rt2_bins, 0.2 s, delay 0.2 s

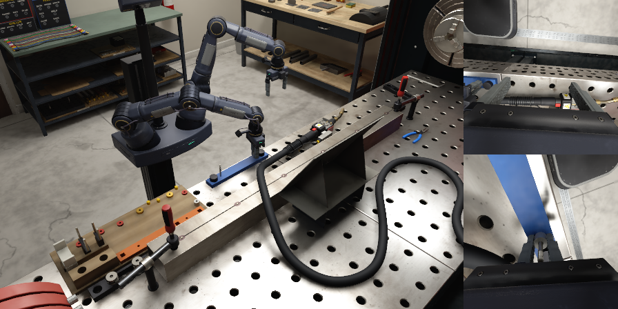R 416 260 890, 0 0 -100, -97 26 0, 21. L 278 531 1099, 0 0 -100, 0 100 0, 110. Base. Camera 1516 -765 1988, -63 50 -59, 64 77 -2

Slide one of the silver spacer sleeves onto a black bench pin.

0 128 128 128 128 128 127 178 128 128 128 128 128 128 0 128 128 128
